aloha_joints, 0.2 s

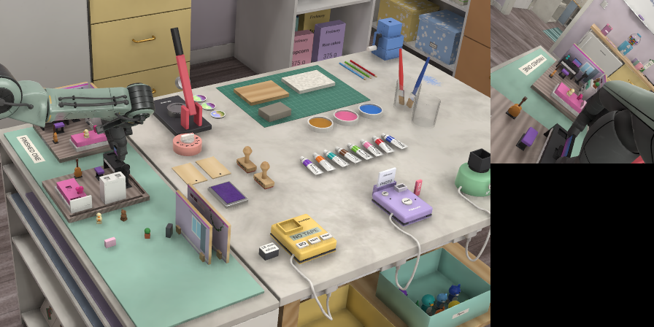R joints -12 23 57 46 -78 -100, 563 261 867, 7 15 -99, -20 97 13, 18, tips 19 30 149, 20 81 150, 8 53 80, -13 50 71. Torso joints 821. Camera 251 -1519 1951, 30 79 -53, 95 -32 5
[-0.215, 0.406, 0.986, 0.798, -1.360, -1.749, 0.15, 0.019, 0.030, 0.149, 0.020, 0.081, 0.150, 0.008, 0.053, 0.080, -0.013, 0.050, 0.071, 0.821]

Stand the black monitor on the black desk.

[-0.215, 0.410, 0.964, 0.800, -1.347, -1.762, 0.03, 0.020, 0.035, 0.148, 0.021, 0.076, 0.149, 0.008, 0.053, 0.080, -0.013, 0.050, 0.071, 0.821]
